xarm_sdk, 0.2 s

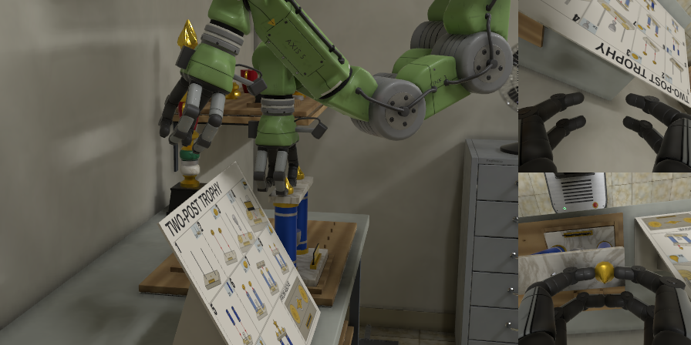R 415 177 946, 0 0 -100, 6 100 0, 20, tips 19 -18 129, 18 18 129, -18 6 122, -18 -6 122. L 507 471 1083, 35 19 -92, -50 87 -1, 54, tips 18 35 134, 18 -35 134, -18 -34 134, -18 35 134. Base. Camera 157 1587 1270, 20 -96 -19, -98 -20 0
right.set_servo_cartesian([415.5, 176.6, 946.2, 179.8, 0.2, 176.3])
right.set_gripper_position(136)
right.move_thumb(18.6, -17.8, 129.0)
right.move_index(18.4, 18.4, 129.2)
right.move_middle(-18.4, 6.2, 122.1)
right.move_ring(-18.4, -6.3, 122.5)
left.set_servo_cartesian([507.2, 471.3, 1083.3, -179.6, 23.7, -150.2])
left.set_gripper_position(364)
left.move_thumb(18.4, 35.0, 134.0)
left.move_index(18.4, -35.0, 134.1)
left.move_middle(-18.4, -34.0, 133.8)
left.move_ring(-18.4, 34.6, 134.4)
base.move(0.0, 0.0, 0.0)

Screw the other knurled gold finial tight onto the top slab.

right.set_servo_cartesian([415.3, 174.5, 947.4, 179.9, 0.2, 170.3])
right.set_gripper_position(34)
right.move_thumb(18.6, 0.2, 120.0)
right.move_index(18.4, -7.3, 114.4)
right.move_middle(-18.4, -5.3, 117.6)
right.move_ring(-18.4, 5.3, 117.7)
left.set_servo_cartesian([506.9, 470.9, 1083.6, -179.6, 23.7, -150.2])
left.set_gripper_position(366)
left.move_thumb(18.4, 35.0, 133.9)
left.move_index(18.4, -35.4, 134.4)
left.move_middle(-18.4, -34.1, 133.5)
left.move_ring(-18.4, 34.2, 134.2)
